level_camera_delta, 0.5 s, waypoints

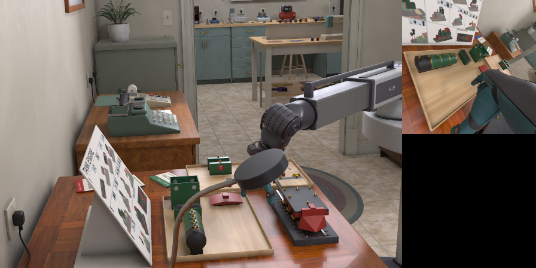R 127 530 1297, 9 99 -13, -54 15 83, 65, tips 15 -10 122, 15 103 118, 6 36 86, -8 31 78, -18 32 70. Base. Camera 659, -1 26 96, 100 3 0

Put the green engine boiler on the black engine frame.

R414507498506436508501t500500500i500500500m500500500r500500500l500500501 B500500500
